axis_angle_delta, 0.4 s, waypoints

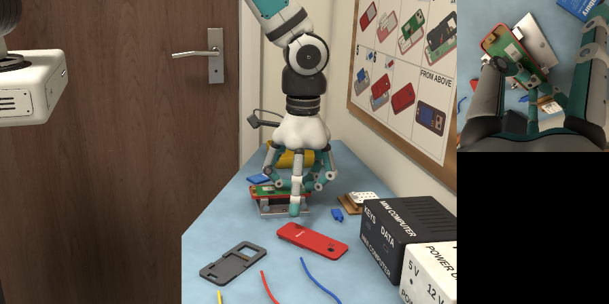R 595 -122 31, 0 0 -100, 99 -12 0, 21, tips 0 -19 132, 107 -35 135, 10 15 132, -10 15 133, -107 -35 134. Camera 301 -857 400, 20 91 -35, 98 -21 -1

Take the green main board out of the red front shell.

position: 0.0 -0.1 0.6; rotation: 0.01 0.16 0.99 0.3; gripper: 0.6; thumb: 0.0 0.3 -0.2; index: -0.1 0.1 0.1; middle: -0.1 -0.3 -0.1; ring: 0.1 -0.2 -0.2; little: 0.4 0.2 0.3
